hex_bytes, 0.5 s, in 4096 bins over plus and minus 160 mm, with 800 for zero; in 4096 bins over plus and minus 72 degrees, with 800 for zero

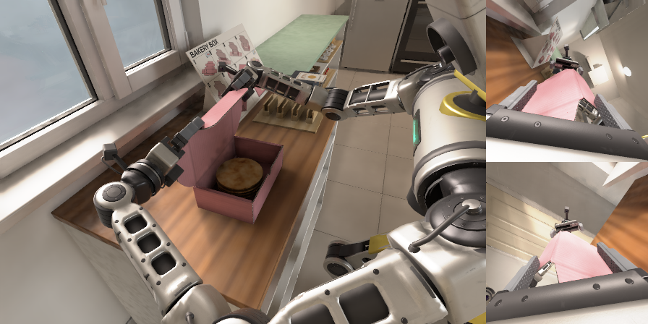R -67 324 675, -40 0 -92, -60 76 26, 110. L -144 323 495, 40 0 92, 60 -76 -26, 110. Base. Camera 525, -3 63 78, 100 5 0

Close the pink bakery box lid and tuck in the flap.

7047328E580180380241570F8D18DD80C800800404800800800
